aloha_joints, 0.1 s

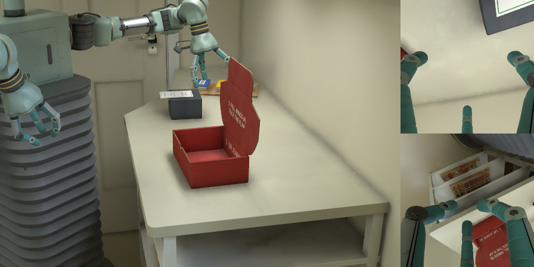R joints 86 59 -68 114 -103 105 112, 428 -215 170, -1 42 -91, -3 90 42, 35, tips 0 -26 146, 22 13 146, -22 12 146. L joints 79 81 -60 117 -135 120 139, 415 455 160, 25 5 -97, -81 55 -18, 131, tips 0 74 147, 63 -37 147, -63 -36 147. Torso joints 338. Base. Camera 1480 -909 641, -59 72 -37, 78 63 0
[1.373, 1.420, -1.041, 2.042, -2.357, 2.101, 2.435, 0.92, 0.000, 0.074, 0.147, 0.063, -0.037, 0.147, -0.063, -0.036, 0.147, 1.502, 1.035, -1.195, 1.988, -1.796, 1.829, 1.955, 0.24, 0.000, -0.026, 0.146, 0.022, 0.013, 0.146, -0.022, 0.012, 0.146, 0.338, 0.000, 0.000, 0.000]

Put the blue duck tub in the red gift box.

[1.358, 1.463, -1.036, 2.048, -2.329, 2.069, 2.421, 0.92, 0.000, 0.073, 0.146, 0.064, -0.037, 0.146, -0.064, -0.036, 0.146, 1.502, 1.035, -1.195, 1.989, -1.796, 1.829, 1.955, 0.24, 0.000, -0.026, 0.146, 0.022, 0.012, 0.147, -0.022, 0.012, 0.146, 0.338, 0.000, 0.000, 0.000]
